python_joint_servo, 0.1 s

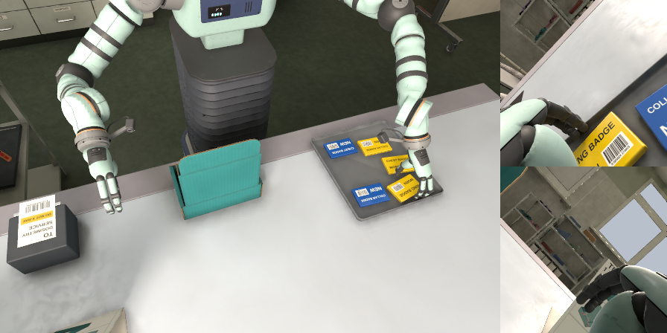R joints 25 53 7 104 53 -58 34, 610 -412 949, 53 0 -85, 85 0 53, 43, tips 13 12 104, 18 67 105, 3 68 105. L joints 85 51 -91 58 82 -45 62, 711 300 806, 0 0 -100, -99 -15 0, 65, tips 12 -1 104, 18 -78 105, 3 -78 105. Torso joints 194. Base. Camera 1017 -295 1541, -55 23 -81, 35 94 3
right.servo_j([0.428, 0.919, 0.118, 1.824, 0.920, -1.017, 0.596])
right.gripper.move(0.043)
right.move_thumb(0.013, 0.012, 0.104)
right.move_index(0.018, 0.067, 0.105)
right.move_middle(0.003, 0.068, 0.105)
left.servo_j([1.488, 0.887, -1.594, 1.013, 1.434, -0.794, 1.090])
left.gripper.move(0.065)
left.move_thumb(0.012, -0.001, 0.104)
left.move_index(0.018, -0.078, 0.105)
left.move_middle(0.003, -0.078, 0.105)
torso.move(0.194)
base.move(0.000, 0.000, 0.000)

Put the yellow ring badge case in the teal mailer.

right.servo_j([0.427, 0.920, 0.119, 1.825, 0.921, -1.017, 0.596])
right.move_thumb(0.013, 0.011, 0.104)
right.move_index(0.018, 0.068, 0.105)
left.servo_j([1.471, 0.875, -1.595, 0.998, 1.413, -0.769, 1.090])
left.gripper.move(0.064)
left.move_middle(0.003, -0.077, 0.105)
